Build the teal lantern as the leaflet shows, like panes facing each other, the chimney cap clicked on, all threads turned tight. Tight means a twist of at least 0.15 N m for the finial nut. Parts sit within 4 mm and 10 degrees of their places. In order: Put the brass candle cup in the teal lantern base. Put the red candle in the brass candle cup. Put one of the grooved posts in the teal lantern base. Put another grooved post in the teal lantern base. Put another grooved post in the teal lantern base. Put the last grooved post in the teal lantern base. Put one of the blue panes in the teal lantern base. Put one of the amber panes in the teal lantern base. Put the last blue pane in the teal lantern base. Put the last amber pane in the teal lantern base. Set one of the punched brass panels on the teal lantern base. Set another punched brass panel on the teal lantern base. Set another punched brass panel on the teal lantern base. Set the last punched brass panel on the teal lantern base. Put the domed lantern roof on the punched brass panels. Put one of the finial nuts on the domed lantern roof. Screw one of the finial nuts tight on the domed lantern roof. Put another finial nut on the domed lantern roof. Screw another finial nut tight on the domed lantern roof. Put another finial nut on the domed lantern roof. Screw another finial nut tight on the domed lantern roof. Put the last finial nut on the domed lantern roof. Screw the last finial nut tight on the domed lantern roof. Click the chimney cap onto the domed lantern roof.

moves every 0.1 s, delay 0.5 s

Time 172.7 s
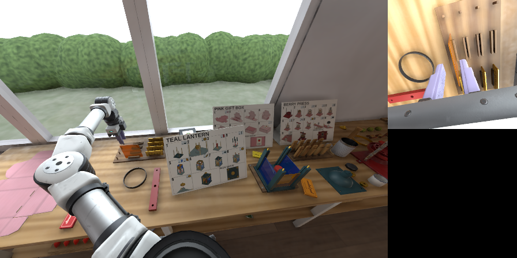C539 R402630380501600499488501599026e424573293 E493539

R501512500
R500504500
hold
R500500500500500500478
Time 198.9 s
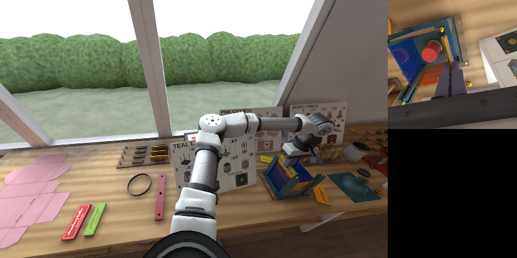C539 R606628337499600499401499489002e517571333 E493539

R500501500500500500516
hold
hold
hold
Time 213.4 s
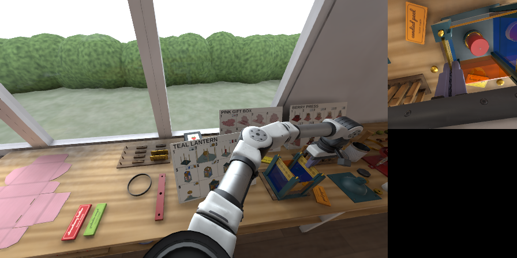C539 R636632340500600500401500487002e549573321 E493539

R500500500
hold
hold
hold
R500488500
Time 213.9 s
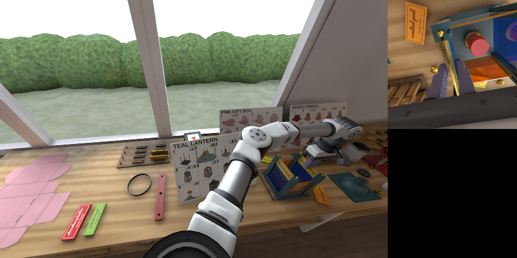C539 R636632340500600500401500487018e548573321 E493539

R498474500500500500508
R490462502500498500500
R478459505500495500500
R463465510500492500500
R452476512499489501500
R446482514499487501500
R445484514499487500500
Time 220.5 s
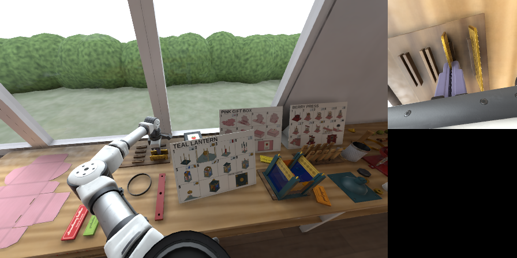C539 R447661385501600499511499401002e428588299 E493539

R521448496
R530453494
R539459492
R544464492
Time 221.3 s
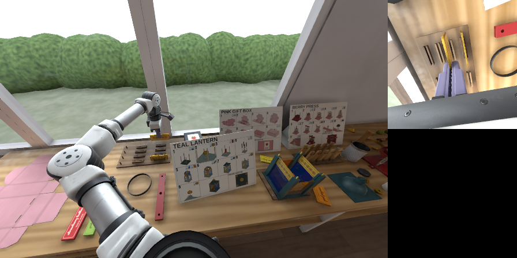C539 R455624384501600499511499401002e428570299 E493539

R549471490
R550473490
R552477490
R554481490
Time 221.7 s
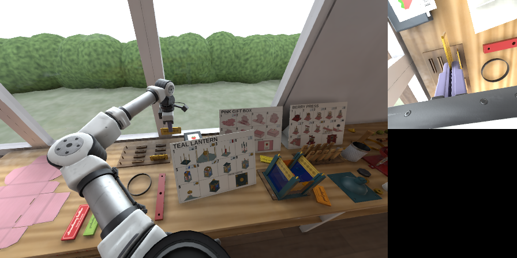C539 R476608380500600499511499401002e434561303 E493539

R555487489
R555491489
R556496489
R557499489
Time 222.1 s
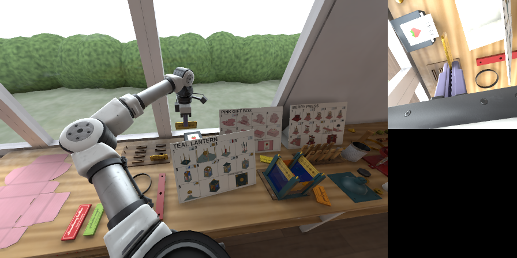C539 R494598377500600499511499401002e440555307 E493539

R557500489
R557500489
R557500489
R557499489
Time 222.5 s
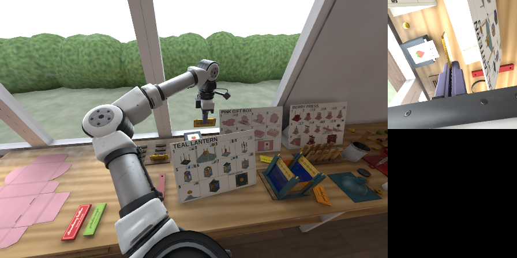C539 R520591372500600499512499401002e454549316 E493539

R557499489
R556500489
R556501489
R556502489
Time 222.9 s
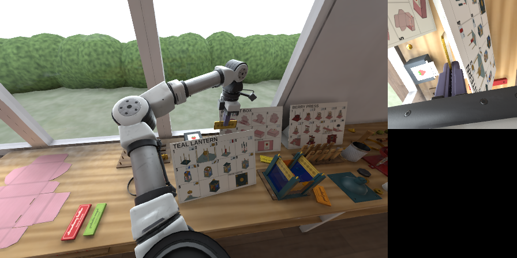C539 R540592368500600499512499401002e466548322 E493539

R557505489
R556510489
R554516490
R552522490
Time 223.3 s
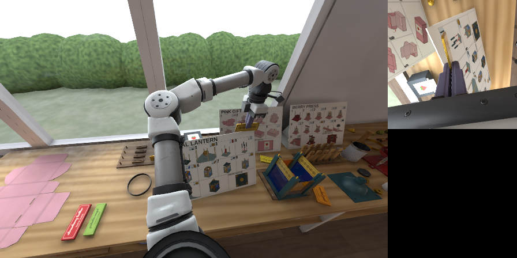C539 R564591364499600499511499401002e484547327 E493539

R550526491
R547530491
R542533492
R536535493
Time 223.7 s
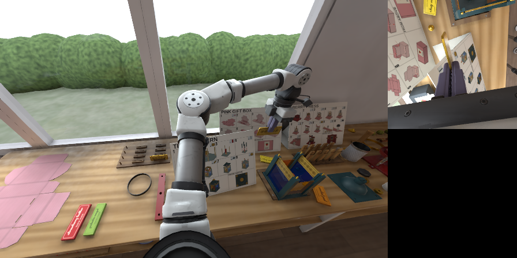C539 R588594359499600499512499401002e505548329 E493539

R523532496
R510526499
R501514501
R499505500
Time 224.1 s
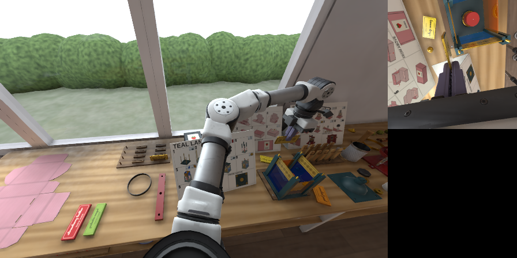C539 R611606355499600499511499401002e528556328 E493539

hold
R500500500
hold
R500503500
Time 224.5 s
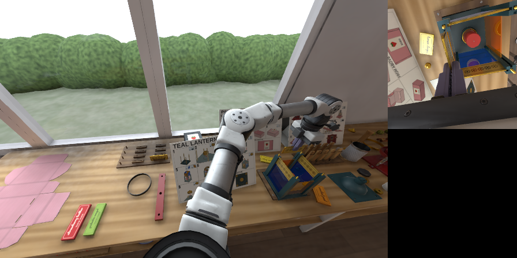C539 R619618353499600499512499401002e534562327 E493539

R500506500
R500507500
R500507500
hold
hold
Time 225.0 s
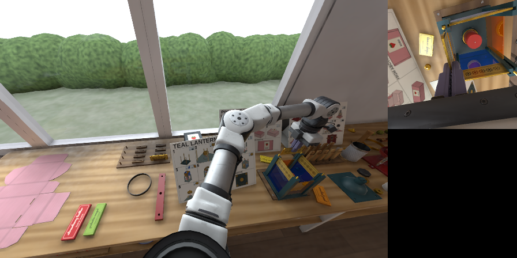C539 R619619353499600499511499401002e534562327 E493539

hold
R500508500
R500516500500499501500
R500520501
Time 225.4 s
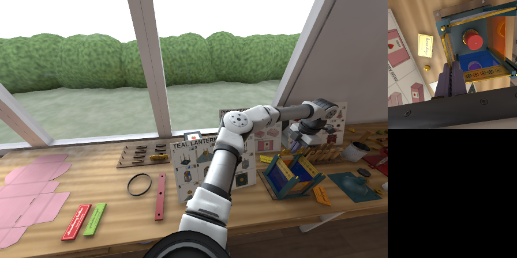C539 R619622353499600499511499401002e533564327 E493539

R500518500
R500515500
R500511500
R500507500
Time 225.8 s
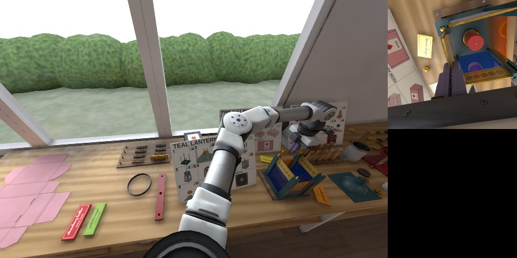C539 R619625353499600499512499401002e534565328 E493539

hold
hold
R500501500500500500516
hold
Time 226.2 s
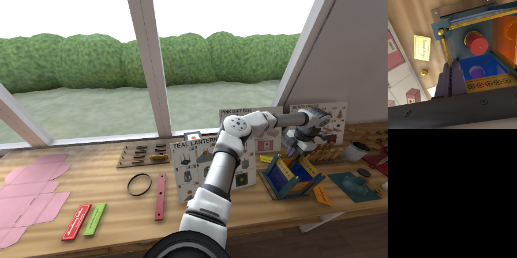C539 R619631353499600499512499401002e534568328 E493539

hold
hold
hold
hold
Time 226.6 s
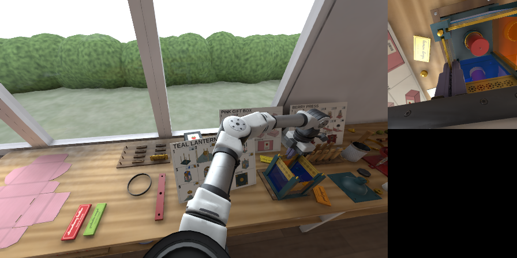C539 R619632353499600499512499401002e533568328 E493539

hold
hold
R500488500
R498475500500500500508
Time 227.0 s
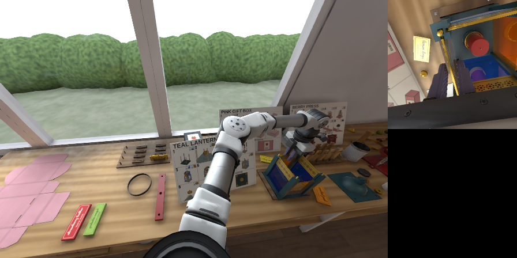C539 R619632353499600499512499401018e533568328 E493539

R492462501
R482456502
R469459504
R457467506
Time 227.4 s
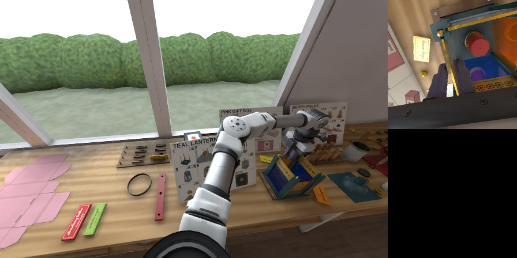C539 R619630353499600499512499401018e533568328 E493539

R451473507
R449475507
R448478507
R447480507
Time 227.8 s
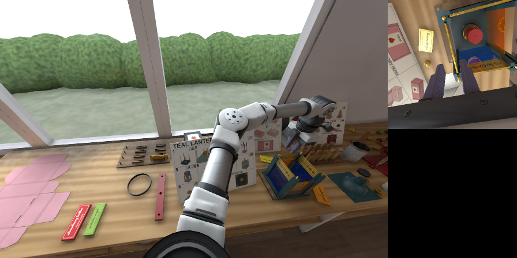C539 R614616354499600499512499401026e530561328 E493539

R446484507
R445488508
R444492508
R443496508
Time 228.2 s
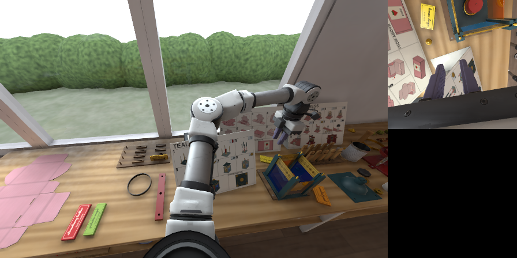C539 R594604357500600500512500401026e511553331 E493539

R443499508
R443500508
R443500508
R444500507
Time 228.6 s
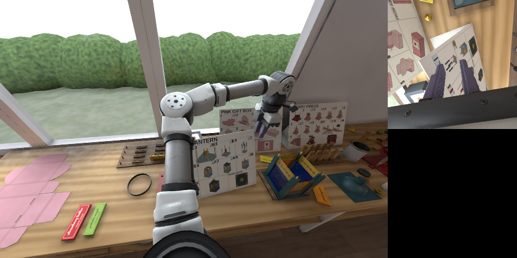C539 R569598360500600499512499401026e485549328 E493539

R444500507
R443501508
R443502508e464509480
R444503508
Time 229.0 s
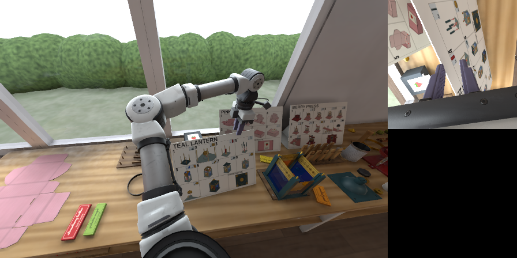C539 R545597363500600499512499401026e466549322 E493539

R444508508
R445512508
R446518508
R448522507
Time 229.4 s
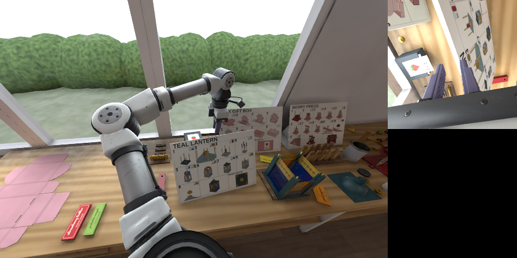C539 R521597366500600499512499401026e449552314 E493539

R449526507
R450527507
R451529507
R452529507
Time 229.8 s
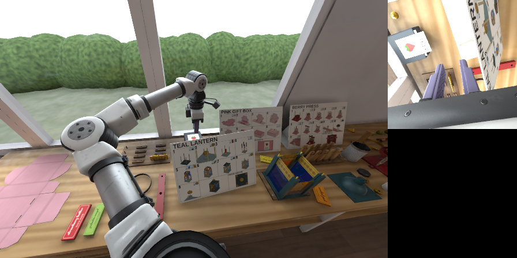C539 R501601369500600499512499401026e440555307 E493539

R452530506
R452530506
R454534506
R459538506500501500500
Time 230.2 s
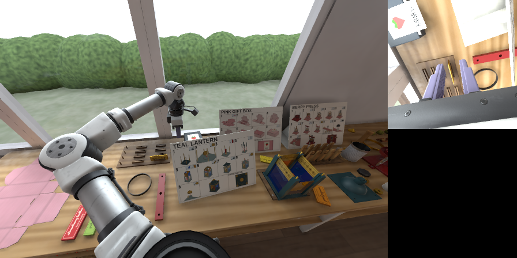C539 R478614372500600499512499401026e429564297 E493539

R469543504
R479545503
R489538502
R496527501
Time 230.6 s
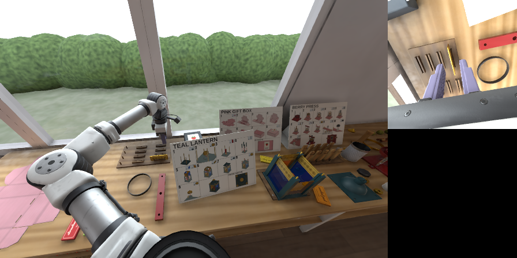C539 R460625374501600499512499401026e424569293 E493539

R499514500
R500505500
hold
hold
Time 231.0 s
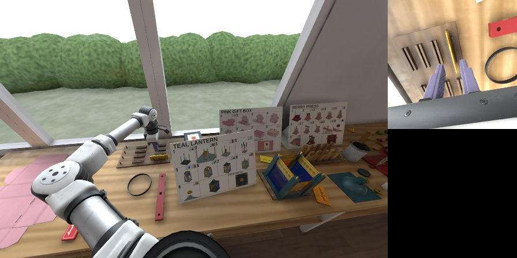C539 R449643375501600499511498401026e422578290 E493539

R500509500500499500496
R500518500
R501523500
R501523500
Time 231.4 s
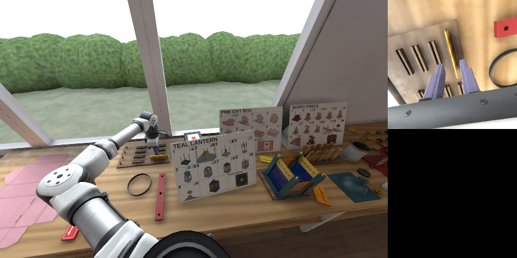C539 R448648375501600499511499401026e422582290 E493539

R500522500
R500518500
R500510500
hold
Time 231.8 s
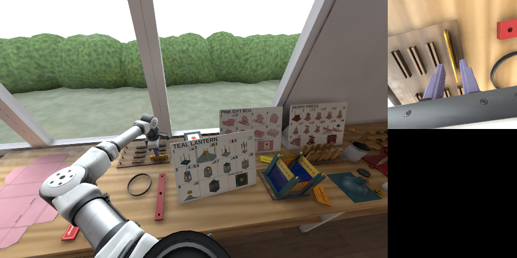C539 R448653375501600499512499401025e422584290 E493539

hold
R500500500500500500478
hold
hold
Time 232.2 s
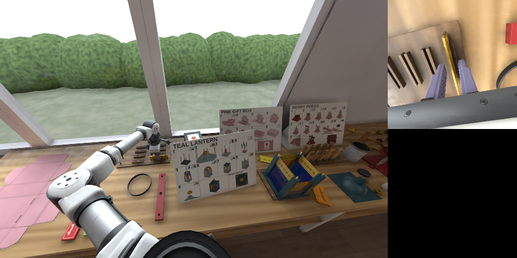C539 R448661375501600499512499401022e423588291 E493539

hold
hold
hold
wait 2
R500488500
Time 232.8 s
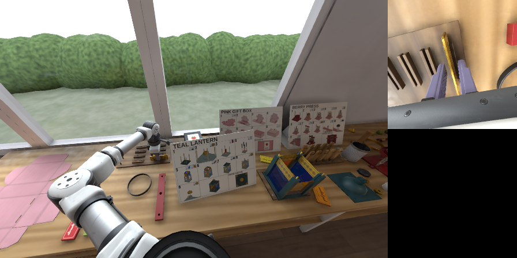C539 R448661375501600499512499401006e423588291 E493539

R500474500e498489498
R500459500e497482496
R501449500e498478498
R504444499500500500500
R507443498
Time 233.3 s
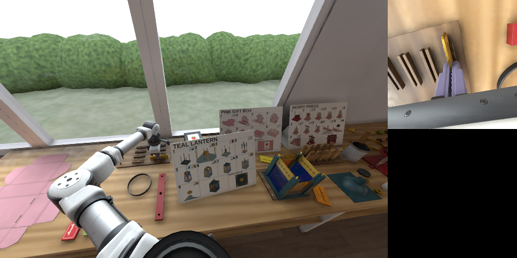C539 R448661375501600499512499401002e423588291 E493539

R513445496
R519446494
R525449492
R530452491
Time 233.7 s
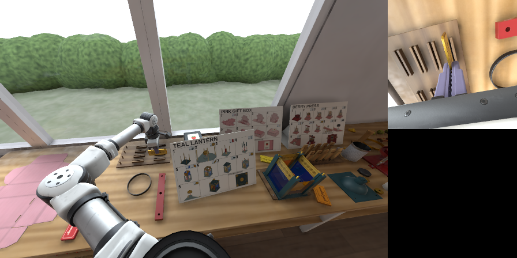C539 R448646375501600499512499401002e422581290 E493539

R533454490
R536456489
R539461488
R544467487
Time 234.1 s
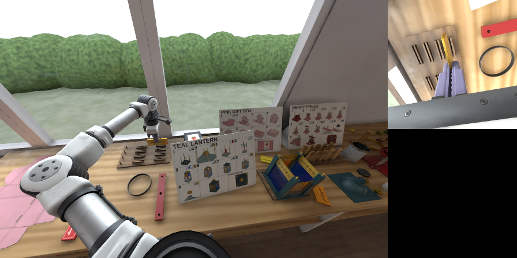C539 R454620374501600499512499401002e423567290 E493539

R549475486
R552483484
R554492483
R555498484
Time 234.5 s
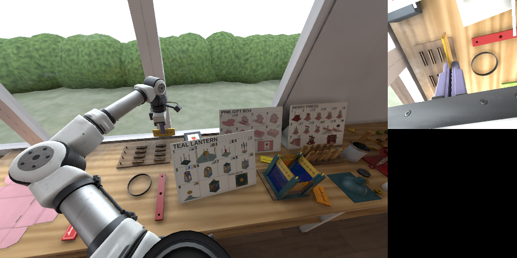C539 R468601369500600499512499401002e427557292 E493539

R556500484
R556500484
R555500483
R555500483
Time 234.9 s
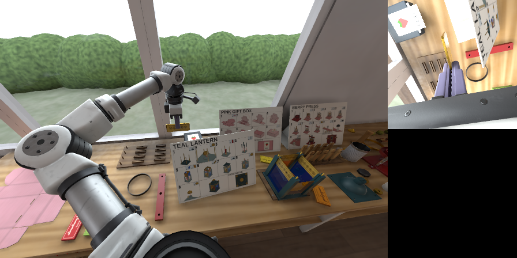C539 R486592364500600499512499401002e431552296 E493539

R555500483
R556500483
R556501483e535502525
R555501483e537509527
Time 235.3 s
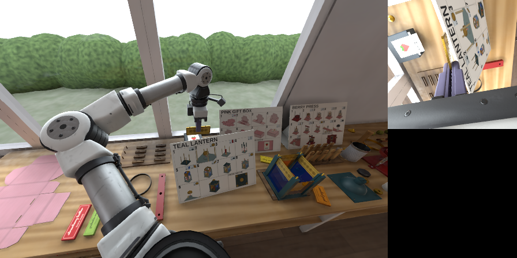C539 R512592357500600499512499401002e442547305 E493539

R554504484e540506524
R555506484
R555509483
R554511483
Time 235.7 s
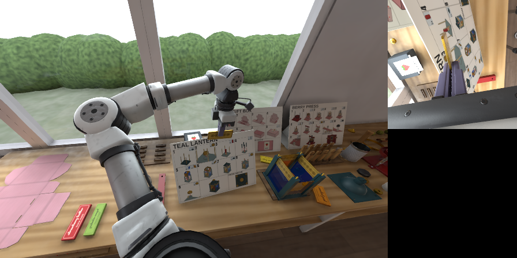C539 R535592350499600499512499401002e456545315 E493539

R553513484
R553514484e548513514
R553514483e550521514
R554515483
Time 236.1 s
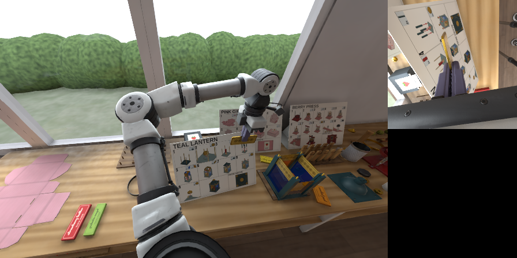C539 R555593344499600499512499401002e469546322 E493539

R554515484
R553514484
R553514484
R552515484
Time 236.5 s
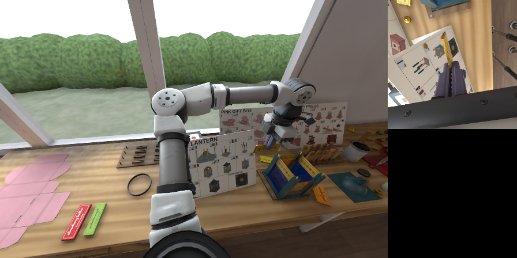C539 R580599336499600499512499401002e494550330 E493539

R549519486
R542523488
R527524492
R512523497
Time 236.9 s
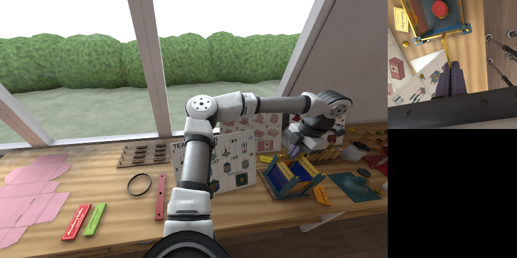C539 R602605330499600499512499401002e516553330 E493539

R502514500
hold
hold
hold
